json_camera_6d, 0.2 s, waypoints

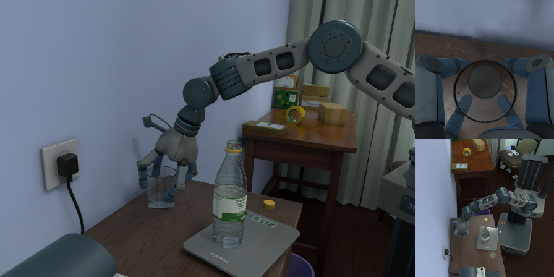R -117 117 826, -39 85 35, 81 15 56, 76, tips 0 -47 157, 49 0 157, 0 47 157, -47 0 158. Camera 404, 4 -96 -28
{"arm": {"position": [-0.117, 0.117, 0.826], "rotation": [-0.429, -0.505, 0.749, 0.812, 0.147, 0.564], "gripper": 0.076, "thumb": [0.000, -0.047, 0.157], "index": [0.049, 0.000, 0.157], "middle": [0.000, 0.047, 0.157], "ring": [-0.047, 0.000, 0.158]}}

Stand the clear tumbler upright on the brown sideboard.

{"arm": {"position": [-0.116, 0.117, 0.826], "rotation": [-0.429, -0.503, 0.750, 0.813, 0.146, 0.563], "gripper": 0.097, "thumb": [0.000, -0.061, 0.157], "index": [0.062, 0.000, 0.157], "middle": [0.000, 0.061, 0.157], "ring": [-0.060, 0.000, 0.158]}}
